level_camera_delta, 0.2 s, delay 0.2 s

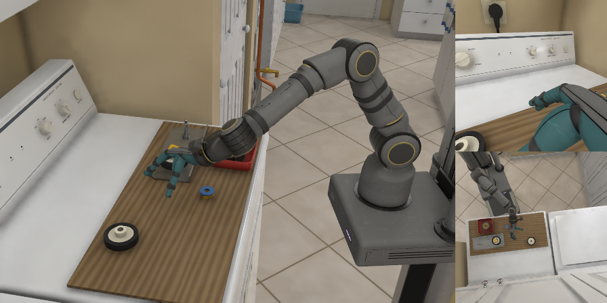R -139 671 914, -57 73 -38, -56 0 83, 81, tips 13 -10 104, 20 85 106, 5 89 105. Camera 782, 1 54 84, 100 -2 0

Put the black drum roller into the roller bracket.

R465529449499487501500t500500500i500503498m500500500
